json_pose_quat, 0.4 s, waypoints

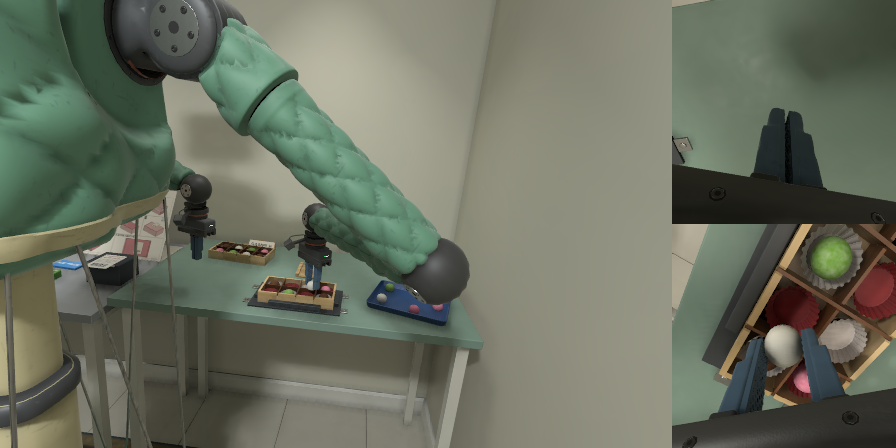R 522 -358 72, 0 0 -100, 63 78 0, 29. L 479 5 122, 0 0 -100, 26 97 0, 2. Base. Camera -492 -586 541, 95 16 -26, 19 -98 9
{"right": {"position": [0.522, -0.358, 0.072], "rotation": [0.001, 0.335, 0.942, -0.001], "gripper": 0.029}, "left": {"position": [0.479, 0.005, 0.122], "rotation": [0.002, -0.132, -0.991, -0.001], "gripper": 0.002}, "base": [0.000, 0.000, 0.000]}

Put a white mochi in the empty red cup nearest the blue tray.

{"right": {"position": [0.519, -0.342, 0.072], "rotation": [-0.001, 0.333, 0.943, 0.001], "gripper": 0.028}, "left": {"position": [0.479, 0.004, 0.122], "rotation": [0.001, -0.131, -0.991, -0.004], "gripper": 0.006}, "base": [0.000, 0.000, -0.001]}
